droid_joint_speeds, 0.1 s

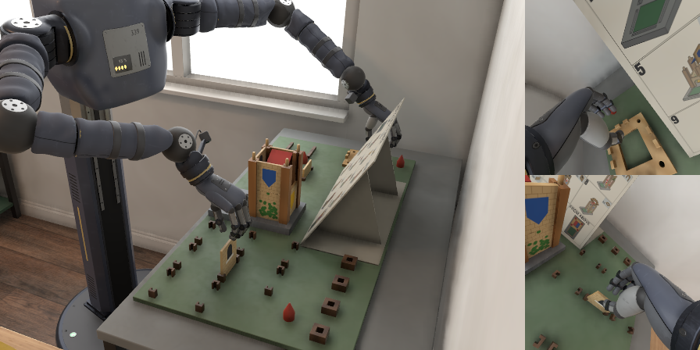R joints 79 38 -103 105 43 -51 61, 545 -86 121, 0 0 -100, 91 42 0, 16, tips 15 31 125, 21 63 125, 4 62 126, -13 63 122, -28 65 109. L joints 82 74 -115 74 71 -24 39, 548 585 87, 2 0 -100, -95 -33 -2, 40, tips 15 -19 124, 21 -74 125, 4 -75 125, -12 -75 122, -27 -77 109. Torso joints 763. Base. Camera 1214 -785 784, -56 68 -48, 76 65 2

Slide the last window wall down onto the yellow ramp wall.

[0.00, 0.01, 0.00, 0.00, 0.00, 0.01, 0.00, 0.83, 0.000, 0.000, 0.000, 0.000, 0.000, 0.000, 0.000, 0.000, 0.000, 0.000, 0.000, 0.000, 0.000, 0.000, 0.000, 0.00, 0.00, 0.00, 0.01, -0.02, -0.01, 0.02, 0.59, 0.000, 0.000, 0.000, 0.000, 0.000, 0.000, 0.000, 0.000, 0.000, 0.000, 0.000, 0.000, 0.000, 0.000, 0.000, 0.000, 0.000, 0.000, 0.00]
